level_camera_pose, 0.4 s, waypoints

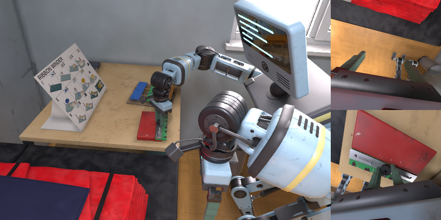R 4 659 889, 0 100 0, -58 0 81, 28. L 112 442 338, 0 100 0, 6 0 100, 110. Base. Camera 698, 2 56 83, 100 -4 0
R501665472500600500442500581028 L528610334500600500506500600110 B500500500

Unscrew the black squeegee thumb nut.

R501664472500600500443500582040 L528611334
